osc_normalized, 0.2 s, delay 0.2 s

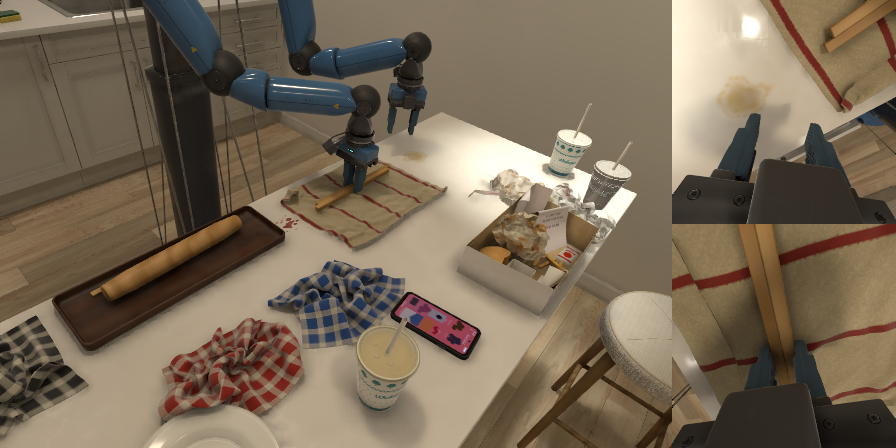R 484 106 943, 1 0 -100, 100 -1 1, 23. L 446 345 1012, 1 0 -100, -71 -70 0, 50. Base. Camera 1043 -650 1560, -49 61 -63, 73 67 9

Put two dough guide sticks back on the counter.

[0.007, 0.001, -0.016, 0.000, 0.000, 0.000, 0.61, 0.000, 0.000, 0.000, 0.000, 0.000, 0.000, -0.06, 0.000, 0.000, 0.000]
